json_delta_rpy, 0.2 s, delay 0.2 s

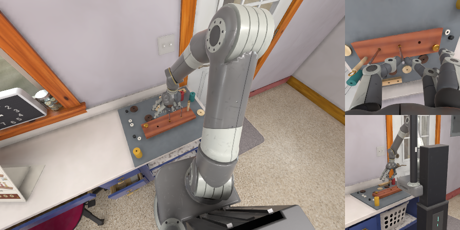R 518 25 954, 1 11 -99, 0 99 11, 6, tips 0 -15 175, 30 99 175, 0 14 178, -30 99 175. Base. Head -15 56. Camera 9 138 1662, 55 -14 -82, -25 -97 0

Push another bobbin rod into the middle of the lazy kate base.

{"arm": {"position": {"x": 0.0, "y": 0.1, "z": 14.7}, "rotation": {"roll": 0.1, "pitch": 0.3, "yaw": 0.0}, "grip": 0.05}}
